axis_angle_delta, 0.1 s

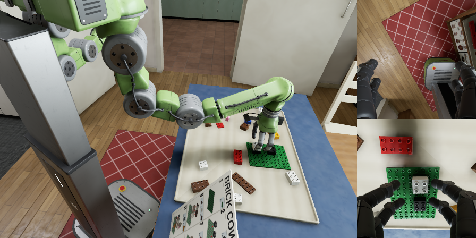R 396 -564 938, 0 0 -100, 87 50 0, 51, tips 18 -35 146, 18 32 146, -18 30 147, -18 -30 147. L 491 357 997, 0 0 -100, 0 -100 0, 126, tips 18 74 147, 18 -74 147, -18 -74 147, -18 74 147. Base. Camera -299 -654 1580, 62 44 -65, 59 -81 1

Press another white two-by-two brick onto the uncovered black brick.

right position: -4.4 1.9 1.5; rotation: 0.01 0.01 1.00 3.5; gripper: 4.7; thumb: 0.0 0.4 0.0; index: 0.0 -0.2 0.0; middle: 0.0 0.1 0.0; ring: 0.0 -0.2 0.0
left position: 0.0 0.0 0.0; rotation: -0.57 -0.82 -0.01 0.1
base: 0.0 0.0 0.0
